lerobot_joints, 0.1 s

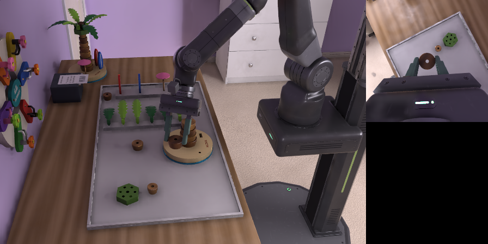R joints -22 33 92 36 38 109, 526 221 171, 19 47 -86, 93 -37 0, 41. Torso joints 436. Base. Camera 625 1091 838, -11 -81 -57, -99 12 2
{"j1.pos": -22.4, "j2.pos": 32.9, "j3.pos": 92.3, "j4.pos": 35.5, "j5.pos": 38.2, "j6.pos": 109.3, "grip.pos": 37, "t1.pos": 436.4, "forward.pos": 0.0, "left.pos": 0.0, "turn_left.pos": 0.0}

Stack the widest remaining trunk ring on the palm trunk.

{"j1.pos": -18.0, "j2.pos": 25.3, "j3.pos": 95.8, "j4.pos": 33.1, "j5.pos": 42.3, "j6.pos": 111.4, "grip.pos": 28, "t1.pos": 436.3, "forward.pos": -0.1, "left.pos": 0.1, "turn_left.pos": 0.0}
